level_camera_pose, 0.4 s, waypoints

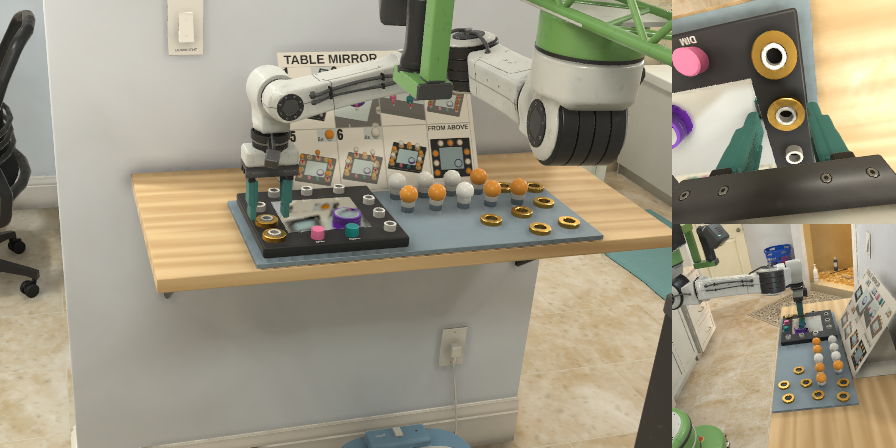R -86 671 1522, 0 100 0, -96 0 -29, 50. Base. Camera 730, 2 41 91, 100 -5 0
R479668631500600500404500471050 B500500500

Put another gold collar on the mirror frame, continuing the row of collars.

R497661635500600500404500471050
